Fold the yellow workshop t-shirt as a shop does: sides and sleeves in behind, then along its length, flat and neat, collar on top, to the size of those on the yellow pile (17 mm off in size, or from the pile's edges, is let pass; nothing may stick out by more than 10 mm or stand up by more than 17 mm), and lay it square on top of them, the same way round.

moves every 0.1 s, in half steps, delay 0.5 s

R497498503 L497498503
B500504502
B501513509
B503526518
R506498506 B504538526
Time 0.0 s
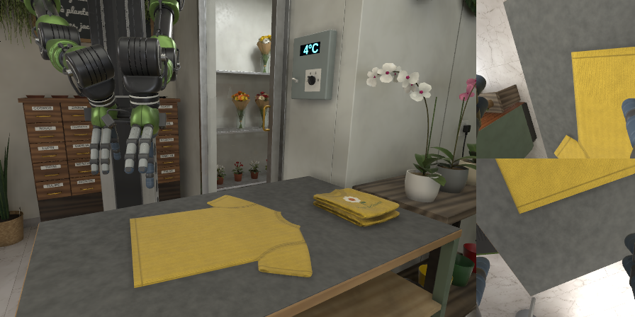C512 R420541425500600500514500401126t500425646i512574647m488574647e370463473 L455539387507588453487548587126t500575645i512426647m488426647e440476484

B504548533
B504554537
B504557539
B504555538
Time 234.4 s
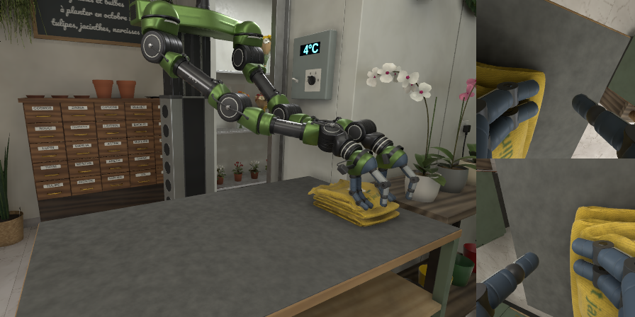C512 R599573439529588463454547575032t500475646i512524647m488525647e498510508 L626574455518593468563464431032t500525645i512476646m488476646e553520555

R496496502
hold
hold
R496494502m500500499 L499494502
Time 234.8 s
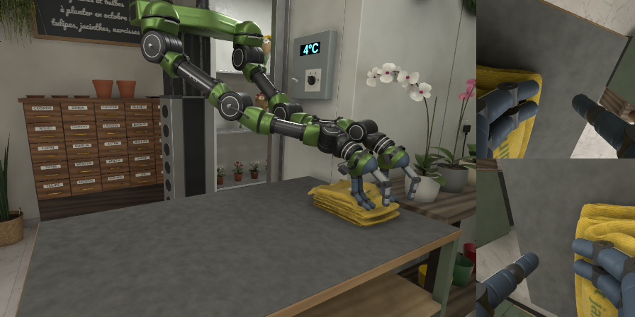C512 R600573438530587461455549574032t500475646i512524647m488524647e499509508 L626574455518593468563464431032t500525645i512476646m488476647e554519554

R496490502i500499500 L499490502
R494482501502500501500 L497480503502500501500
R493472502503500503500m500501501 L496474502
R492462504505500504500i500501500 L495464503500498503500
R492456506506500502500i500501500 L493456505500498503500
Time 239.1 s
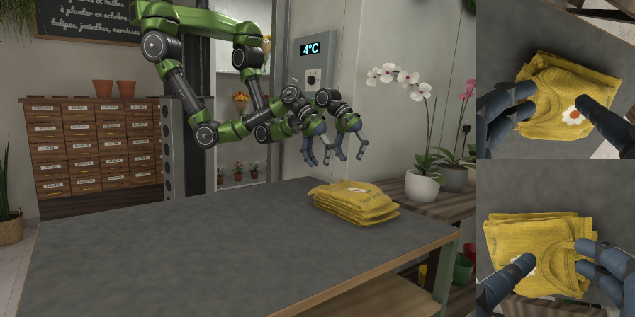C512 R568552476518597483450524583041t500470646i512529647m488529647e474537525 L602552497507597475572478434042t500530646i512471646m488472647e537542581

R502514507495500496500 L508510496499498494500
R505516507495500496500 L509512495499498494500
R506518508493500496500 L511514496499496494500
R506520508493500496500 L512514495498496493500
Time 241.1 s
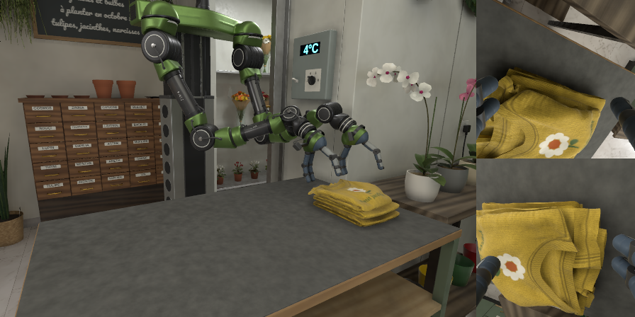C512 R574565481526592469452540578109t500436645i512562647m488563647e469540531 L611562494521594474573468440109t500564646i512437647m488437646e535543582

hold
hold
hold
L497500500
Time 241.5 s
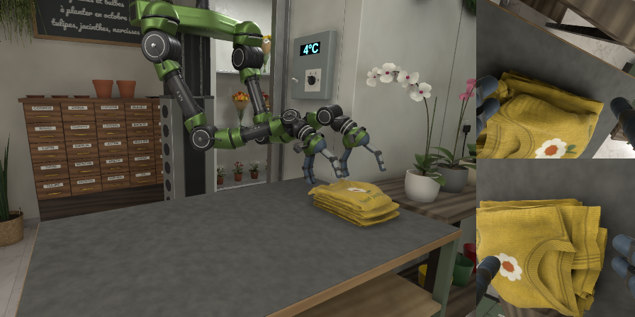C512 R575567481527591468453541578109t500436645i512562647m488563647e469541531 L613564493523594475573466441109t500564646i512437647m488437646e535543582

L497504500
R499502502 L497512500
R497504500 L497518500
R498508499 L499522502
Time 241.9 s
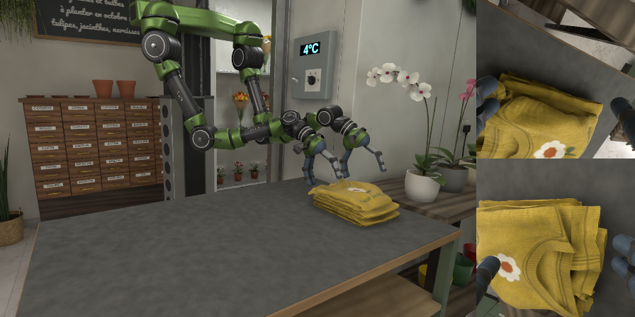C512 R575568481527591467453542578109t500436645i512562647m488563647e468541531 L613564493523594475573466441109t500564646i512437647m488437646e535543582

R498508499 L499524502
R498510499 L499522502
R498510499 L498516499
R498510499 L498510499
R498510499 L497506500
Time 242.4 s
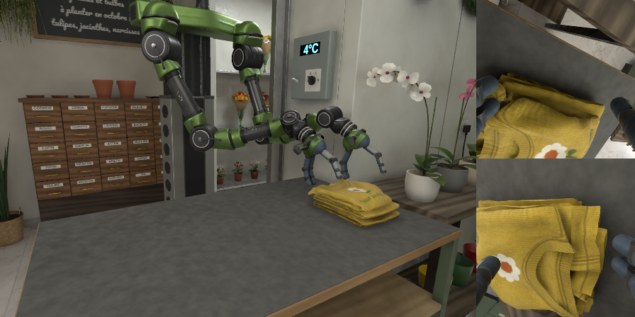C512 R575568482527590467453542578109t500436645i512562647m488563647e468541531 L613566493523594475573466441109t500564646i512437647m488437646e535543582

R498510499 L497506500
R498508499 L499506502
L499506502
R500504500 L499504502
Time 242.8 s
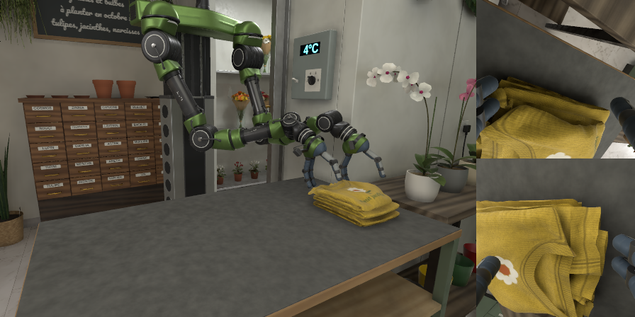C512 R575570481527590467453542578109t500436645i512562647m488563647e468541531 L613569493523594475573466441109t500564646i512437647m488437646e535544583

hold
R500500500 L496500502
R500498497
R501498496 L495500503
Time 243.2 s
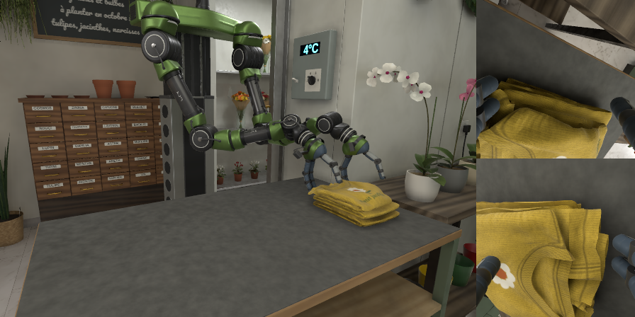C512 R575572481527591467453542578109t500436645i512562647m488563647e468541531 L613571493523594475573466441109t500564646i512437647m488437646e534544583

R502498494 L493500505
R502498494 L493500505
R504498493 L492500506
R504498493 Lm500498501
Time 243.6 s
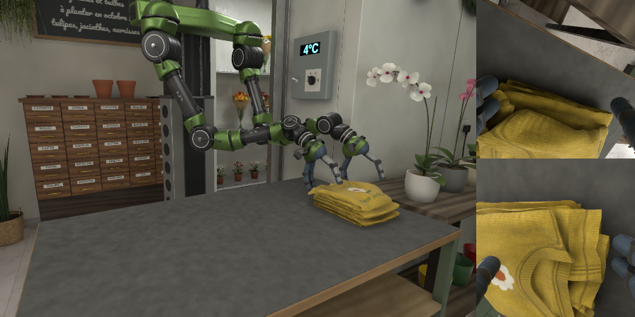C512 R575572481527591467453542578109t500436645i512562647m488563647e468541531 L613571493523594475574466441109t500564646i512437647m488438646e534544583

R504498493 L492498506
R502498491 L493498505
R501498493 L493498505m500499500
R501498493 L495498503
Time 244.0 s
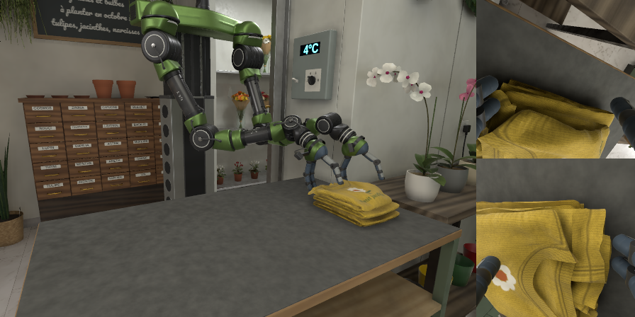C512 R576572480527591467453542578109t500436645i512562647m488563647e469541531 L613571493523594475574466441109t500564646i512437647m488438646e534544584

R501498496 L495498503m500500499
hold
Lm500501500
hold
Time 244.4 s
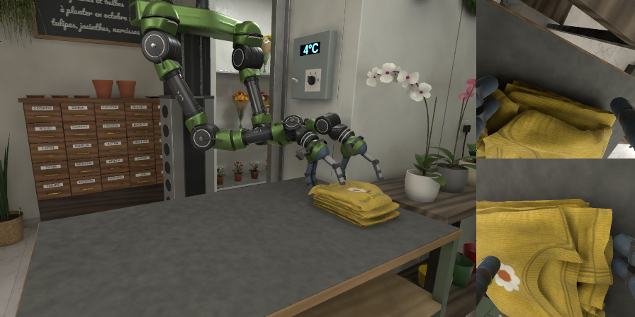C512 R577572479527590467453542578109t500436645i512562646m488563647e470540530 L612572494523594475574466441110t500564646i512437647m488436647e533544585

hold
R497496500 L499494502
R496492502 L499492502
R493484505 L497484500
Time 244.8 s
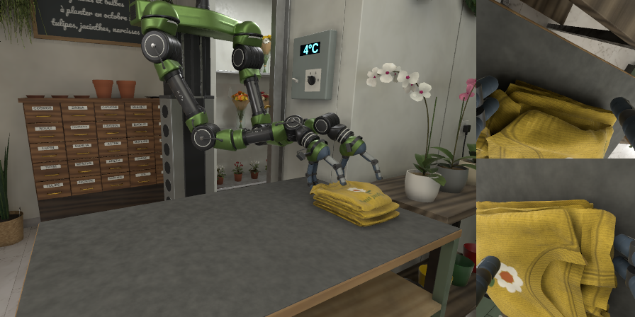C512 R577572478527591467453542578109t500436645i512562646m488563647e470540530 L611572495523594475573466441110t500564646i512437647m488436647e533545585

R492476506 L496478499498502499500
R492468506 L497468495
R493462502502498501500 L496462492500504500500
R495458496 L497458485499504502500
R497454487503500500500 L496456479499504502500
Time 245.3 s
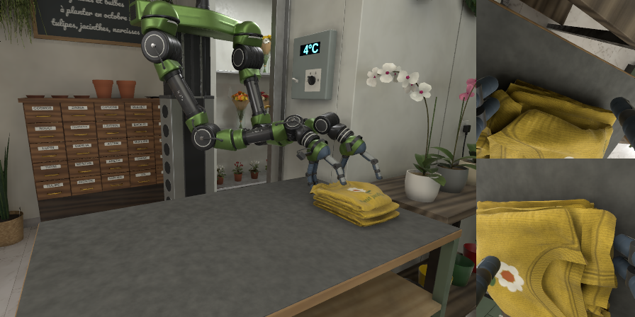C512 R577572478527590467453542578109t500436645i512562646m488563646e470540530 L611571495523594475573466441109t500564646i512437647m488437647e533545585

R501456477503500500500 L496460473499504502500
R505460468503500500500 L497462469499504502500
R508468462 L497470466499506502500
R510478459503500500500 L498478465
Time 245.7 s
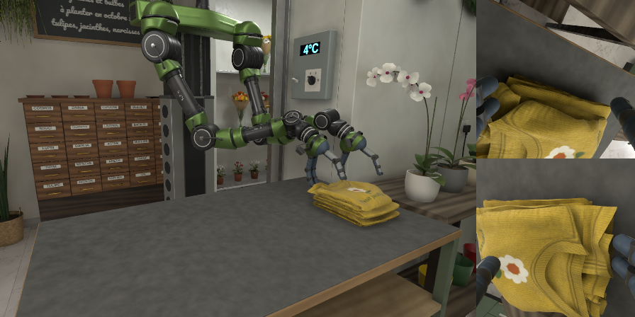C512 R577567479527591468453542578109t500436645i512562646m488563646e470540530 L611567494523594474573466441109t500564646i512437647m488437647e533544584

R513486456503500500500 L498488465
R513496456 L497498466498504499500
R511508458503498500500 L495510468497506500500
R512518460503498500500 L496520471
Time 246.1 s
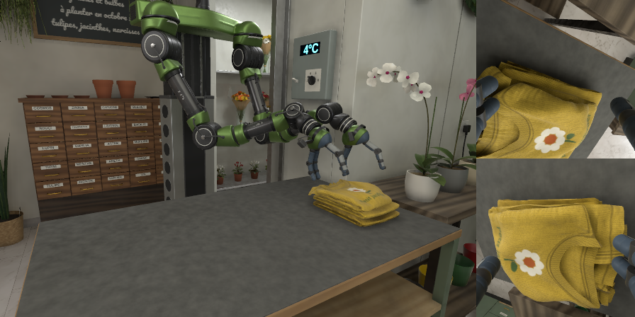C512 R577561475527591469452541578109t500436645i512562646m488563646e472539528 L611561490522594473572466439109t500564646i512437647m488437647e536543581

R508528468 L496530476499506502500
R507534475503500500500 L497534482
R504536485 L497536487
R502534491 L498532493
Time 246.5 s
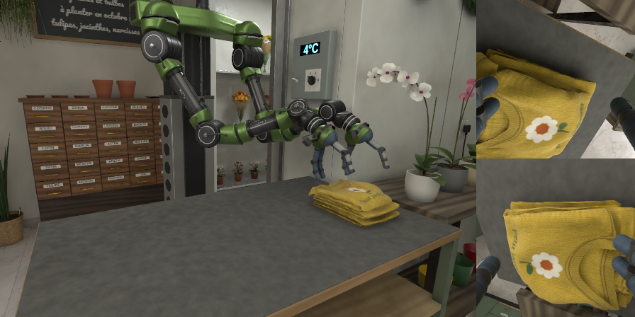C512 R580559468527592470452539579109t500436645i512562646m488563646e476536525 L611559484521594472570466438109t500564646i512437647m488437647e538540577

R498528496 L497526497500502500500
R498520499 L498520499
R497514500 L497514500
R497508500
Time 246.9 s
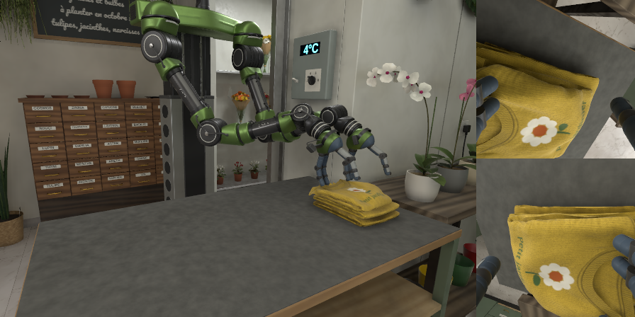C512 R581563463527592472452538579109t500436645i512562646m488563646e477534522 L611564480519594471569466436109t500564646i512437647m488437647e538540575

R497506500 L497506500
R497506500 L499506502
R497506500 L499506502
R497506500i500501500 L499506502m500500499
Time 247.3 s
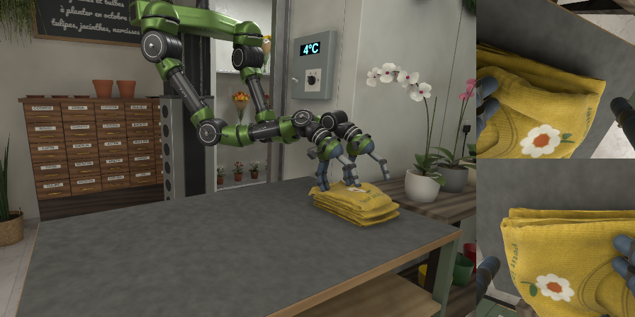C512 R582568462527592472452538579109t500436645i512562646m488563646e477534522 L611568479519594471568466435109t500564646i512437647m488437647e538540576

hold
hold
L497502500498500499500
Ri500502500 Lm500499500
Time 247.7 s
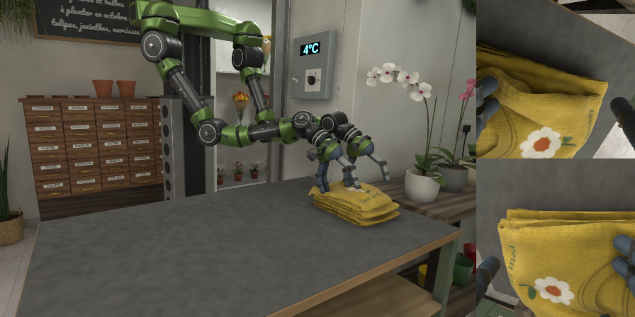C512 R582569462527592473452538579109t500436645i512562646m488563647e477534522 L611569479519594471568466435109t500564646i512437647m488437647e538540576

hold
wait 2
Rm500501500 L499502502
R496502502 L497502503
R496502505i500503500 L498502506m500499501
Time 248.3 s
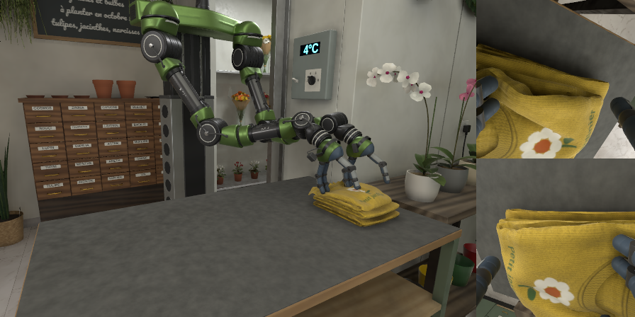C512 R582569462527592473452537579109t500436645i512562647m488563646e478534522 L611570479519594470568466435109t500564646i512437647m488437646e538540576

R494504508 L496502507
R492504509 L495502509i500499499
R491504511 L495502512m500498500
R491502511 L494502513
R491502511i500505499 L494502513m500496499
R491502514 L494502513i500498500
R491502514i500506499m500502500 L496502512
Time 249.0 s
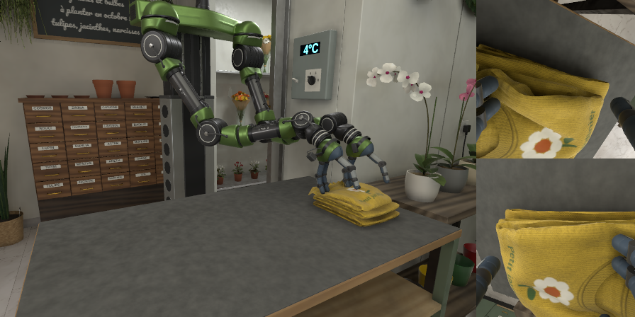C512 R581569463527592473452537579109t500436645i512562647m488563647e477534522 L610570480519594470568466435108t500564646i512438647m488438647e538540576

R491502514 L494502513i500497500m500495499
R491502514i500506498 L494502513
R493502512 L494502513
R493502512i500506498 L495502512
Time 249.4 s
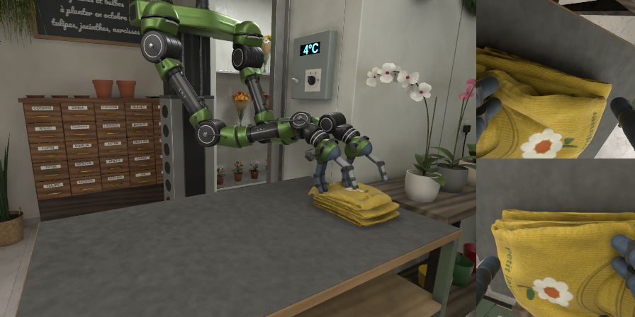C512 R580569464527592473452537579108t500436645i512561647m488562647e476535523 L610570481519594470568466435108t500564646i512438646m488439647e537541577

Lm500495498
R494502508 L496502507
Lm500495498
Rm500503499 Lm500495499
